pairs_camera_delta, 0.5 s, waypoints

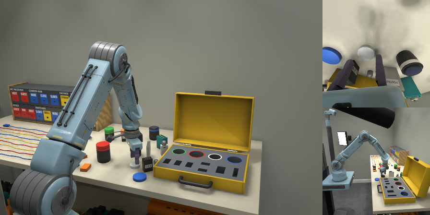R -122 204 1129, 2 96 28, -38 -25 89, 55. Base. Camera 544, -2 -96 -27

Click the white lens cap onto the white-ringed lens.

position x=+2 y=+26 z=+4 | base forward=+0 left=+0 turn_left=+0.0
